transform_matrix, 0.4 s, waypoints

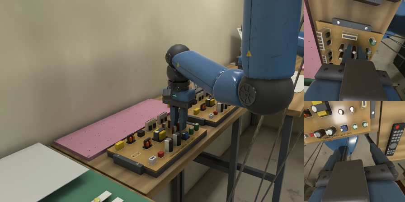R 230 -250 94, 0 0 -100, 0 -100 0, 94. L 332 88 31, 0 0 -100, -100 0 0, 20. Camera -67 724 382, 59 -74 -34, -79 -61 -4
right matrix: 1.000 0.000 0.000 0.230 0.000 -1.000 0.000 -0.250 0.000 0.000 -1.000 0.094; gripper: 0.094
left matrix: 0.002 -1.000 -0.002 0.332 -1.000 -0.002 -0.003 0.088 0.003 0.002 -1.000 0.031; gripper: 0.020

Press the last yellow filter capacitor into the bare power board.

right matrix: 1.000 0.000 -0.001 0.230 0.000 -1.000 0.000 -0.250 -0.001 0.000 -1.000 0.093
left matrix: 0.002 -1.000 -0.001 0.335 -1.000 -0.002 -0.002 0.083 0.002 0.001 -1.000 0.055; gripper: 0.023
